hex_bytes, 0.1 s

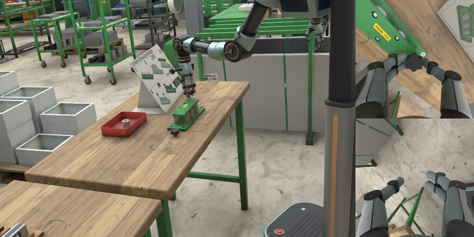R 734 570 2393, 5 94 34, 52 27 -81, 45, tips 0 -31 145, 12 31 146, -12 30 147. L -18 613 1890, 0 100 0, -40 0 91, 30, tips 0 23 145, 12 -23 146, -12 -24 146. Base. Camera 722, -4 37 93, 99 11 0

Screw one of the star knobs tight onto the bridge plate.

800800800800800800A508008008008008008008008008007FD80481C800802916E13800800800800800800800800800800800800
